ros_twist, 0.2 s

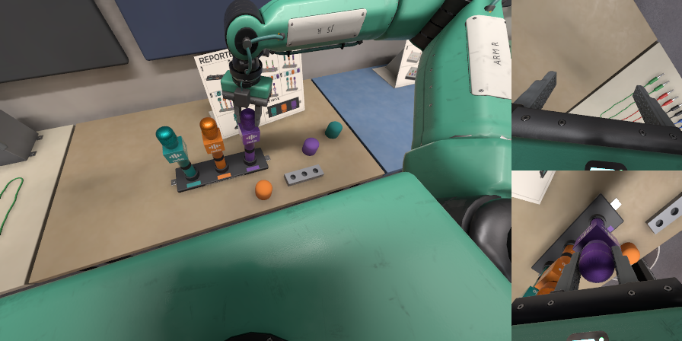R 477 -110 220, 1 0 -100, -55 -83 0, 43. L 447 460 297, -1 0 -100, -60 80 1, 110. Base. Camera 118 -18 566, 48 -15 -86, -30 -95 0

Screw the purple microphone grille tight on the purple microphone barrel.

right_twist: {linear: {x: 0.000, y: -0.003, z: 0.000}, angular: {x: 0.00, y: 0.00, z: 0.00}}
right_gripper: {position: 0.064}
left_twist: {linear: {x: 0.000, y: 0.000, z: 0.000}, angular: {x: 0.00, y: 0.00, z: 0.00}}
left_gripper: {position: 0.110}
cmd_vel: {linear: {x: 0.000, y: 0.000}, angular: {z: 0.00}}
